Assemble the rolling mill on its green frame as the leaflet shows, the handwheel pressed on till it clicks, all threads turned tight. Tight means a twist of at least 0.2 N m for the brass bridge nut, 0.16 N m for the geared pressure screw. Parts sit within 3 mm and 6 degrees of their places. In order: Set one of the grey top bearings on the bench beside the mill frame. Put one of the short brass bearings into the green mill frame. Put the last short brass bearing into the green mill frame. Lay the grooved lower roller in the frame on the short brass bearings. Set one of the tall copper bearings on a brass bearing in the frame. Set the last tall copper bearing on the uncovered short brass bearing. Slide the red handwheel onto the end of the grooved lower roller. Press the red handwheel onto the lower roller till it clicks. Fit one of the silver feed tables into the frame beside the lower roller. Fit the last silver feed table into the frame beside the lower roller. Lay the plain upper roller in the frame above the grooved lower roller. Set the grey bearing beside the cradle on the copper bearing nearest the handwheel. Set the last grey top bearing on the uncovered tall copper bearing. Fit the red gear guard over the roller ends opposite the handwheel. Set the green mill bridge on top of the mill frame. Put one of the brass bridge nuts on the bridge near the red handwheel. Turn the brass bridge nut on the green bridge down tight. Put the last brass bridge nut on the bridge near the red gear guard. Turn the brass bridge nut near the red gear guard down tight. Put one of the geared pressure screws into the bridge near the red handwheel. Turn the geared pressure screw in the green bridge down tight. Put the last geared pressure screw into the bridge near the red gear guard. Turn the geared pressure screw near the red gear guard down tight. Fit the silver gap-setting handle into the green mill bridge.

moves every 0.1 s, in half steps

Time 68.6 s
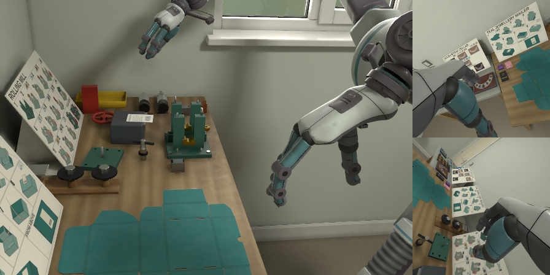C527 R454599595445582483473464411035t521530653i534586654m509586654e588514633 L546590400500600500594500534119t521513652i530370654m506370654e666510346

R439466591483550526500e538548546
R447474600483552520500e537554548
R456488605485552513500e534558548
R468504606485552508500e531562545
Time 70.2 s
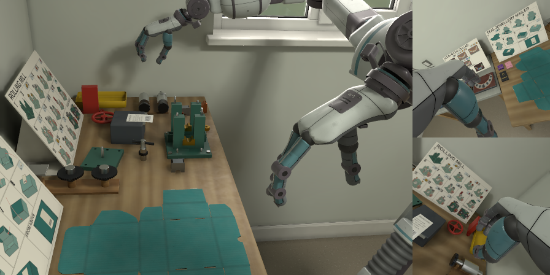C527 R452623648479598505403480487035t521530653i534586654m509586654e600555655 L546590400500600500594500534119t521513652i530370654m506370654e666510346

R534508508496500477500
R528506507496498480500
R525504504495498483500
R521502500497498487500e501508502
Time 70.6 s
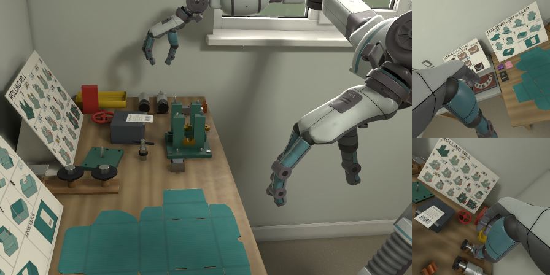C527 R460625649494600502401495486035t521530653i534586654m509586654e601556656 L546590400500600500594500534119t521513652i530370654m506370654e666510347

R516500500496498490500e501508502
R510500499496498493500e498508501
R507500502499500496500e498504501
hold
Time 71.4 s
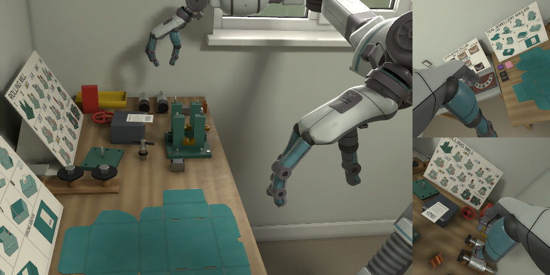C527 R462627651500600500401500486039t521528653i534588654m509588654e600558656 L546590400500600500594500534119t521513652i530370654m506370654e666510347

R493540538t500495500m500504500
R491550548
R491562556
R489572560
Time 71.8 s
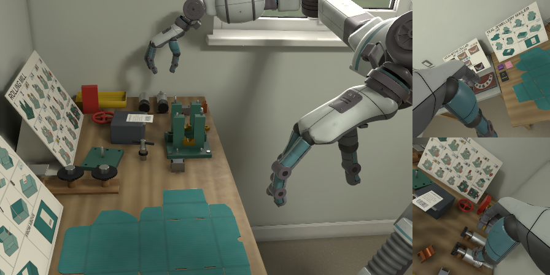C527 R461639662500600499401500485046t521525653i534591654m509591654e597563656 L546590400500600500594500534119t521513652i530370654m506370654e666510346

R489574560
R491574553
R492566542
R494556529
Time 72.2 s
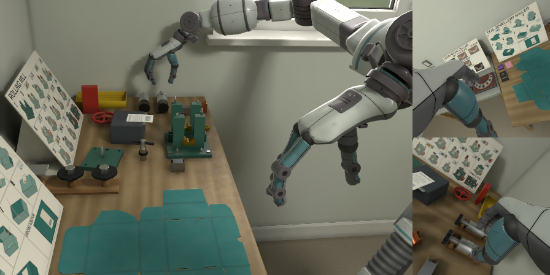C527 R458654672500600499401500485046t521525653i534591654m509591654e591570656 L546590400500600500594500534119t521513652i530370654m506370654e666510346

R499546517
R501534507
R500518503
R500506500
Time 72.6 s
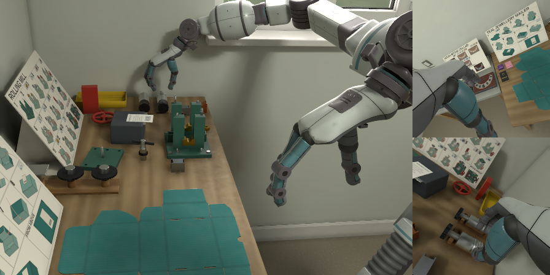C527 R458660674500600500401500486046t521525653i534591654m509591654e589573655 L546590400500600500594500534119t521513652i530370654m506370654e666510346

hold
hold
R502512496
R503526492
R504538489
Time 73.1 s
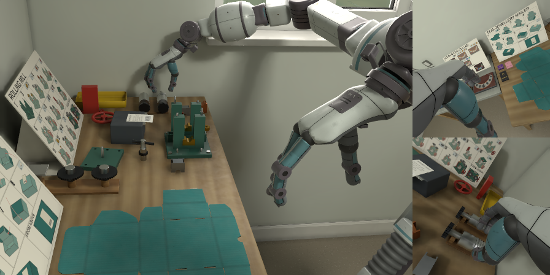C527 R459663673500600500401500486046t521525653i534591654m509591654e589573655 L546590400500600500594500534119t521513652i530370654m506370654e666510347

R503540492
R503538495
R503532497
R500524500
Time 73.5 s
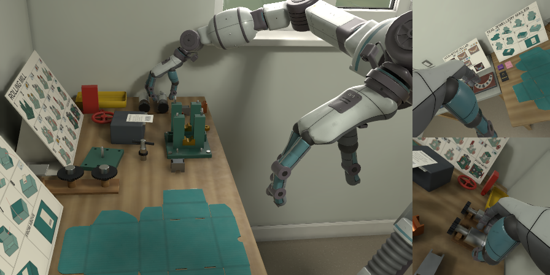C527 R459671671500600500401500486046t521525653i534591654m509591654e587575655 L546590400500600500594500534119t521513652i530370654m506370654e666510347

R500518500
R500510500
hold
Rm500501501
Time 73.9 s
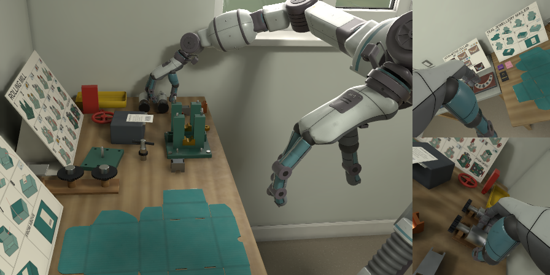C527 R459673672499600500401499486046t521525653i534591654m509590654e587576655 L547590400500600500594500534119t521513652i530370654m506370654e666510347

Rt500503500
Rt500506500
Rm500501500
Rt500505500
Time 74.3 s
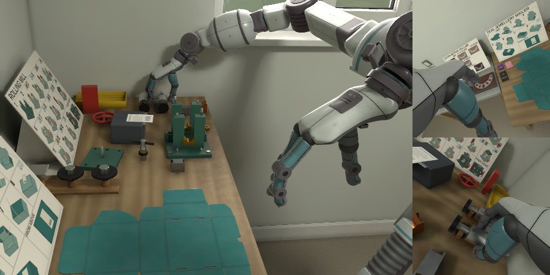C527 R459673672499600500401499486041t521530653i534591654m509590654e587576655 L547590400500600500594500534119t521513652i530370654m506370654e666510347

Rt500504500
Rt500500499m500499500
Rt501511497i499494499m499494498
Rt502523494i498488498m499488497
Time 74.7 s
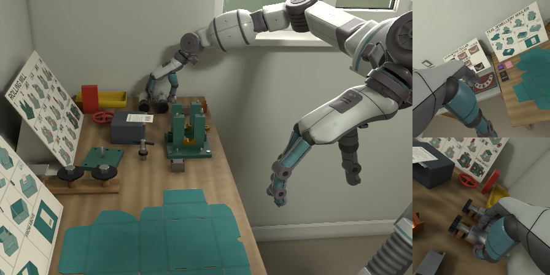C527 R459673672499600500401499486037t521532653i534590654m509589654e587576655 L546590400500600500594500534119t521513652i530370654m506370654e666510347

Rt503531490i498484496m499485495
Ri499485497
Rm500485495
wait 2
R499486498
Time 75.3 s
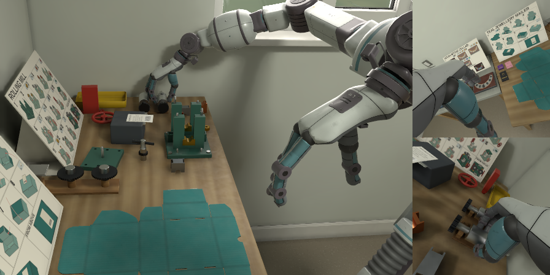C527 R459673672500600500401500486035t522533653i534589654m510589654e587576655 L546590400500600500594500534119t521513652i530370654m506370654e666510347

R499466498
R500442500
R503422497
R506400489
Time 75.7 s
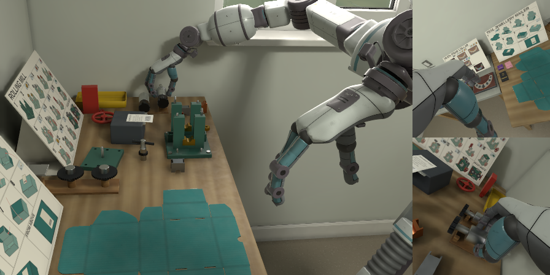C527 R459665671500600500401500486036t521533653i534589655m510589654e589572655 L546590400500600499594500534119t521513652i530370654m506370654e666510347

R508392479500498500500
R513390467
R519394449
R526402429
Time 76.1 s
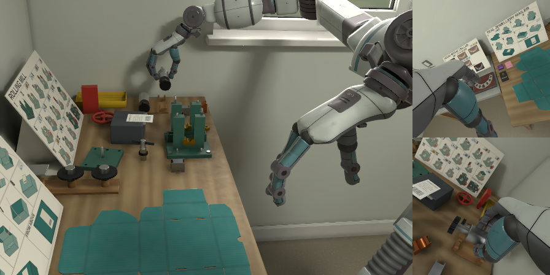C527 R462643664500600501401500485036t521533653i534589655m510589654e597563656 L546590400500600499594500534119t521513652i530370654m506370654e666510347

R534414412e547452502
R539432399
R542448394
R543464388
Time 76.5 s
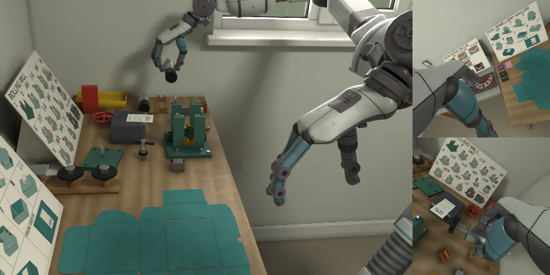C527 R470629644500600501401500485036t521533653i534589655m510589654e606552656 L546590400500600499594500535119t521513652i530370654m506370654e666510347

R543474385
R543480385497500500500
R544484387
R544492389
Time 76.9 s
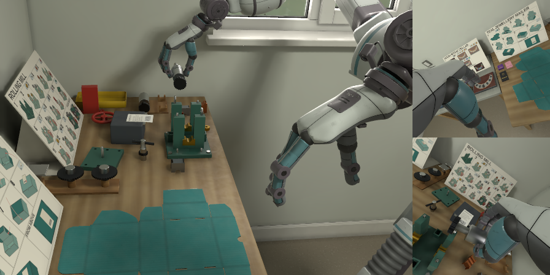C527 R479626619500600501401500485036t521533653i534589655m510589654e611542653 L546590400500600499594500535119t521513652i530370654m506370654e666510347

R541502395498500501500
R534518412
R529530430
R519538452
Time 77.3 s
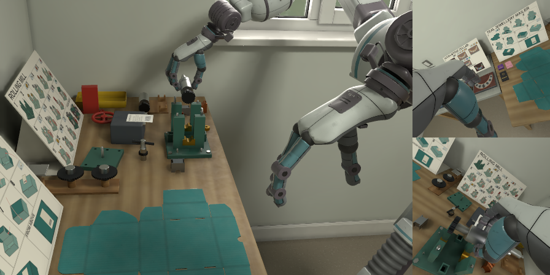C527 R486630599499600501401499485036t521533653i534589655m510589654e610538652 L546590400500600499594500535119t521513652i530370654m506370654e666510347

R512542471
R505536488
R503524495
R503508497
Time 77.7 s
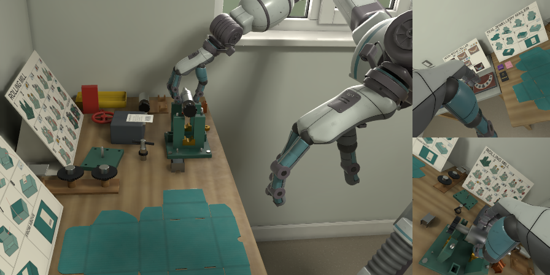C527 R488639595499600500401499485036t521533653i534589655m510589654e606541652 L546590400500600499594500534119t521513652i530370654m506370654e666510347

R503498497
hold
R502492499
hold
hold
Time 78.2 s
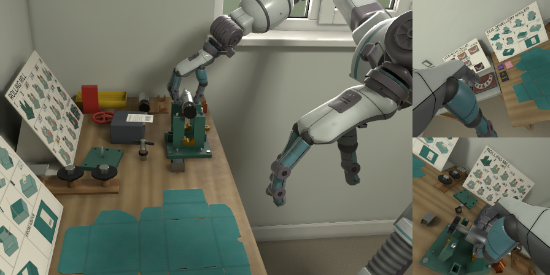C527 R488640595499600500401499485036t521533653i534589655m510589654e606542652 L546590400500600499594500534119t521513652i530370654m506370654e666510347

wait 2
R503490500
hold
R502492499
hold
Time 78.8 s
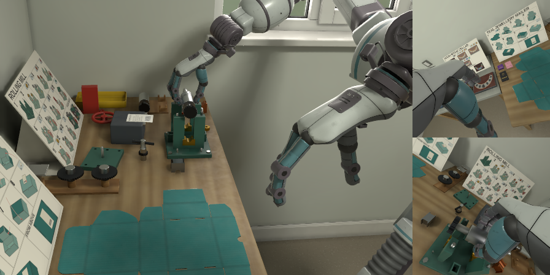C527 R488640595499600500401499485036t521533653i534589655m510589654e606541652 L546590400500600499594500534119t521513652i530370654m506370654e666510347

R502498499
R503508497
R503520497
R504528499501502502500
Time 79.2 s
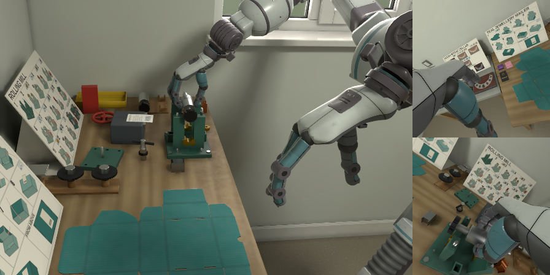C527 R488644595499600500401499485036t521533653i534589655m510589654e605543653 L546590400500600499594500534119t521513652i530370654m506370654e666510347

R503536500503502500500
R502540499504502502500
R502540499504502502500
R502538496504500502500
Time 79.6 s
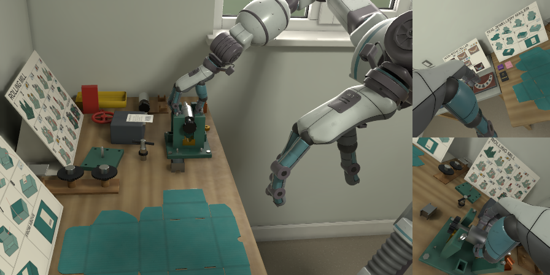C527 R488654595498600503401499487036t521533653i534589655m510589654e602548654 L546590400500600499594500534119t521513652i530370654m506370654e666510347

R502532499504500502500
R502524499
R503516500
R502512499
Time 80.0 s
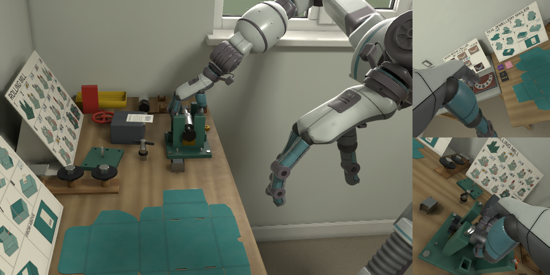C527 R488661595498600505401499487036t521533653i534589655m510589654e599552654 L546590400500600499594500534119t521513652i530370654m506370654e666510347

R502508499
R502506499
R503502497500502500500
R503498495
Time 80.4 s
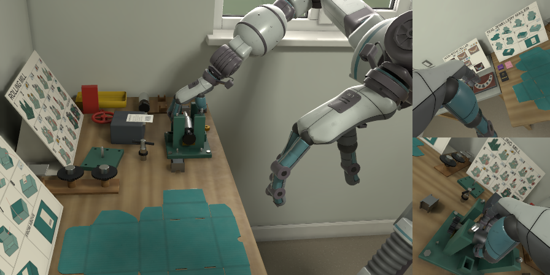C527 R488663595498600505401499487036t521533653i534589655m510589654e598554654 L546590400500600499594500534119t521513652i530370654m506370654e666510347

R502494493
R502494493
R502496496497500500500
R501500502493500498500
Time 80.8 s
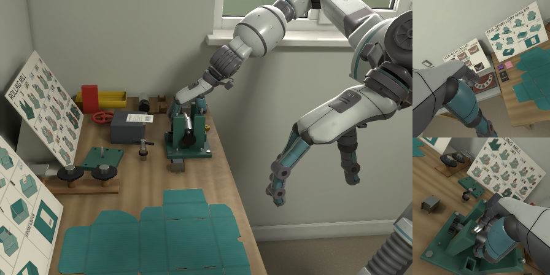C527 R488664594498600504401499487036t521533653i534589655m510589654e597554655 L546590400500600499594500534119t521513652i530370654m506370654e666510347

R501502504490500498500
R501504504489500499500
R500502506487500501500
R500500506489500499500
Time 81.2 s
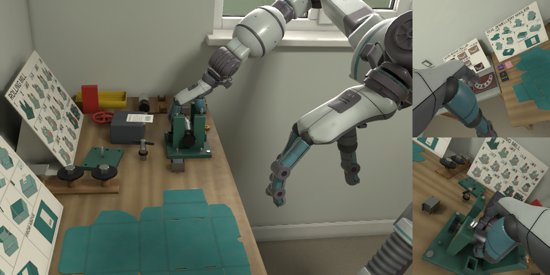C527 R488666595499600495401499487036t521533653i534589655m510589654e598554654 L546590400500600499594500534119t521513652i530370654m506370654e666510347

R501500504492500499500
R501500502t505530490i498485496m498484495
R500498500
hold
hold
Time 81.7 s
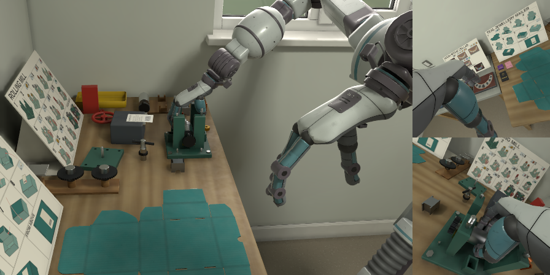C527 R488668595500600493401499487036t521533653i534589654m509589654e598554654 L546590400500600499594500534119t521513652i530370654m506370654e666510347

R502498499500500500500t503523494i499489498m500488497
Rt501508498i500496499m500496499
R502496499t500499500i500501500m500501500
R502496499
Ri500501500
Rt501500500m500501500
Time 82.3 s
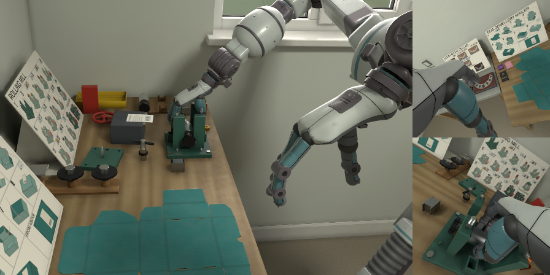C527 R488667595500600493401499487040t521531653i534590655m509591654e598553654 L546590400500600500594500534119t521513652i530370654m506370654e666510347

Rt500498500i500503500m500503500
Rt500493500i500505500m500505500
Rt500492500
Rt500495500i500501500m500501500
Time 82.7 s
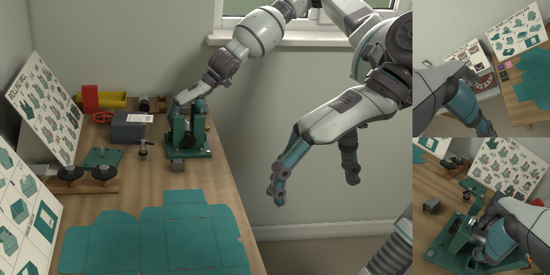C527 R488667595500600493401499487050t521525653i534595655m509595654e598553654 L546590400500600500594500534119t521513652i530370654m506370654e666510347

Ri500498500m500499500
R498500501m500497500
hold
hold
hold
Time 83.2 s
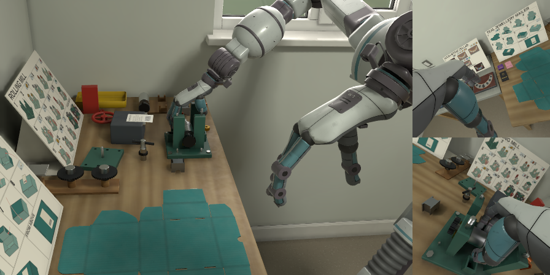C527 R488667595500600493401499487049t521523653i534593655m509593654e598553654 L546590400500600500594500534119t521513652i530370654m506370654e666510347

R500484500e508496501
R500464500e516484500
R500446500
R502434499
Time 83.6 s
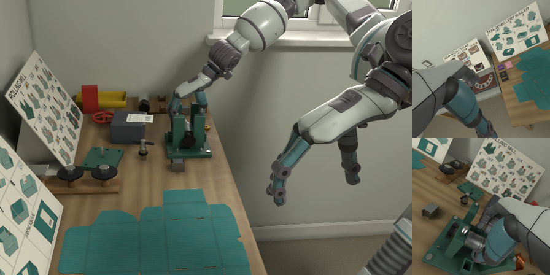C527 R488658595500600493401499487049t521523653i534593655m509593654e600550654 L546590400500600499594500534119t521513652i530370654m506370654e666510347

R502420499
R500408500500502500500t501501500i500498500m500498500
R502398511500508500500t501500500i499500500m501500500e540450488
R505396527502518499500t501508499i499496499m500496499e549450489
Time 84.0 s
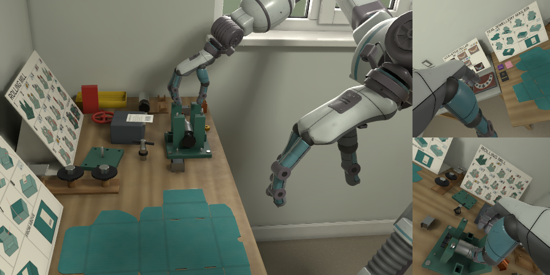C527 R488638597499600494400499492048t522524653i533592655m509592654e607539652 L546590400500600500594500534119t521513652i530370654m506370654e666510347

R512422562502530499500t500501500i500499500m500499500
R518460593502542499500
R520494602502550499500t500510499i500495500m500495499
R518516596503554500500t500500501i500499500m500499500
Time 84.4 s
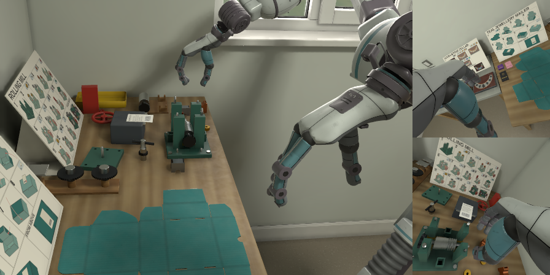C527 R492630616498600495403499524037t522531652i533588654m509588654e618530649 L547590400500600500594500534119t521513652i530370654m506370654e666510346

R514528586504558499500t500504500i500498500m500498500
R513532576503558497500t500495501i500501500m500502501
R513534569505558496500t500497500
R513534569506558498500e477524510
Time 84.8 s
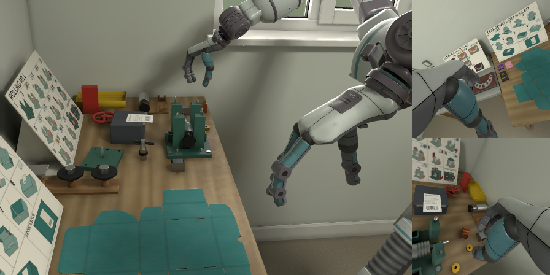C527 R495637632498600497423500563041t522527653i533589654m509589654e617531649 L546590400500600500594500534119t521513652i530370654m506370654e666510346

R514538570506558498500
R514542573503558497500
R515548580503556497500
R514552586505552496500
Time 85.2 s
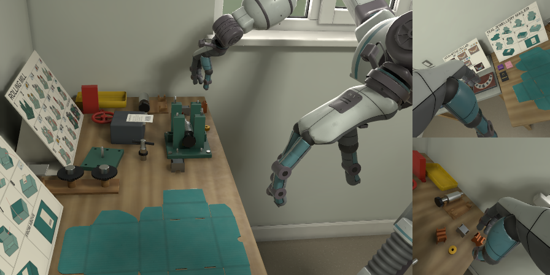C527 R499646649498600498456501590042t521527653i533589654m509589655e612536651 L546590400500600500594500534119t521513652i530370654m506370654e666510347

R515554580505542496500
R514554570503532497500
R512552556502522499500
R509550540502514499500
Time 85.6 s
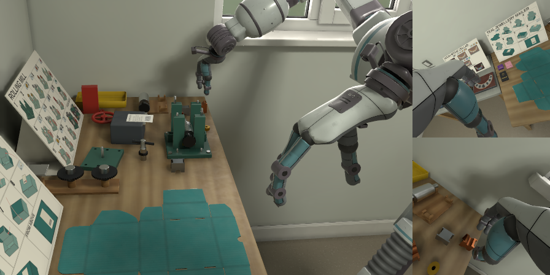C527 R502657663500600499476501597042t521527653i533589654m509589655e607541652 L546590400500600500594500534119t521513652i530370654m506370654e666510346

R504544523502508499500
R501532510502506499500
R501518502
R500506500
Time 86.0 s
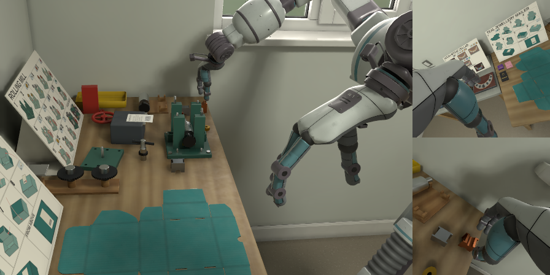C527 R502663666500600499480501598042t521527653i533589654m509589655e603544653 L546590400500600500594500534119t521513652i530370654m506370654e666510347

hold
hold
R494510500
R487522498
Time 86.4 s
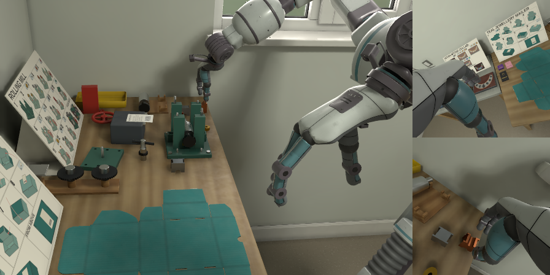C527 R501664665500600500480500598042t521527653i533589654m509589655e603545653 L547590400500600500594500534119t521513652i530370654m506370654e666510347

R486530496501498502500
R489534496
R493530498
R499526498
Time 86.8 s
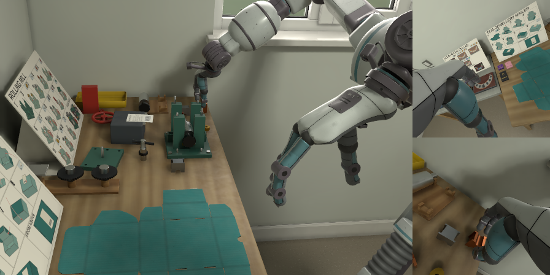C527 R499671665500600500479500598042t521527653i533589654m509589655e599550654 L546590400500600499594500534119t521513652i530370654m506370654e666510347

R500520500
R500514500
R500508500
hold
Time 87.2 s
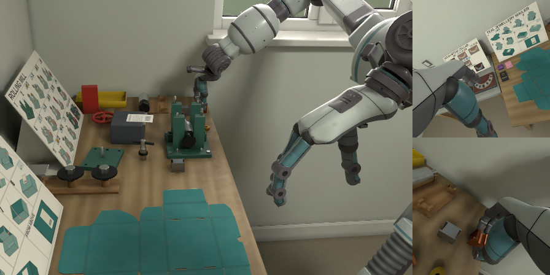C527 R499673665500600500479500598042t521527653i533589654m509589655e598551654 L546590400500600499594500534119t521513652i530370654m506370654e666510347

hold
Rt500502500i500499500m500498500
Rt500505500i500496500m500495500
Rt500505500m500495500
Rt500504500i500496500m500495500
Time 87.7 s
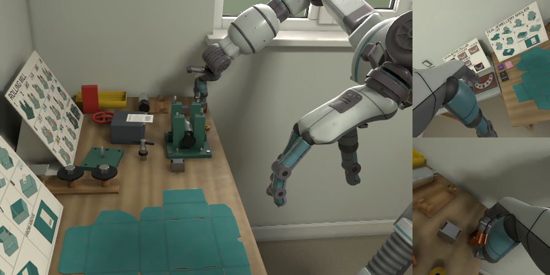C527 R499673665500600500479500598033t522531653i533585654m509584655e598551654 L546590400500600500594500534119t521513652i530370654m506370654e666510347

Rt500504500i500496500m500495500
Rt500504500i500496500m500495500
Rt500504500i500496500m500495500
Rt500504500i500496500m500501500
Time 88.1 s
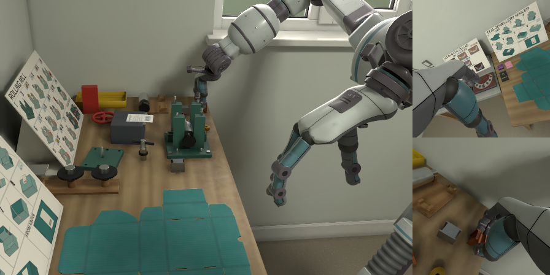C527 R499673665500600500479500598025t522535653i534581655m509580655e598551654 L546590400500600499594500534119t521513652i530370654m506370654e666510347

Rt500499500i500496500
Rt500506498i500498499m500495498
Rt501513496i499495498m500491497
Rt501519495i499493498m499490497
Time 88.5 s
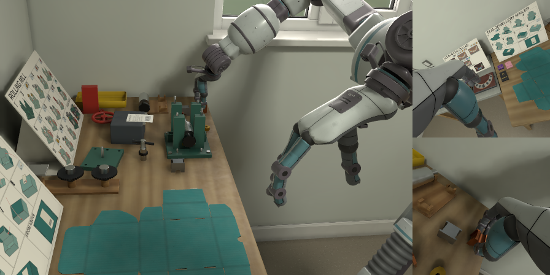C527 R499673665500600500479500598022t522536653i533580654m509579654e598551654 L546590400500600500594500534119t521513652i530370654m506370654e666510347

Ri499492498
hold
Rm500491497
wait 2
R500484500
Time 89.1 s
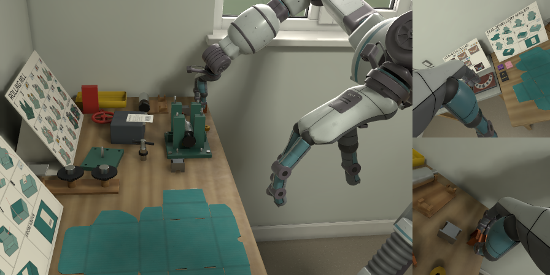C527 R499673665500600500479500598022t522537653i534579654m509579655e598551654 L546590400500600499594500534119t521513652i530370654m506370654e666510347

R499466498
R498448491
R496438480
R493436461
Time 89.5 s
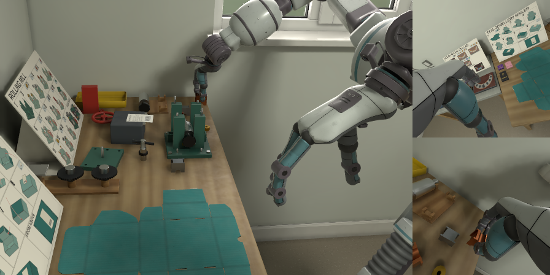C527 R498662662499600500479499598022t522537653i534579654m509579655e601547653 L546590400500600499594500534119t521513652i530370654m506370654e666510347

R488436444500502500500e508498501
R482438422
R478442408500504500500
R475448399
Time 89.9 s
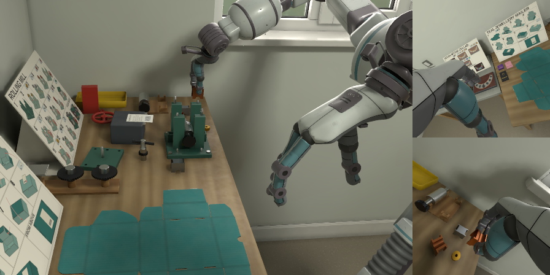C527 R494649644499600501482499598022t522537653i534579654m509579655e601548653 L546590400500600499594500535119t521513652i530370654m506370654e666510347

R477452395499504498500
R477456398499504498500
R478460402
R480468411499502498500
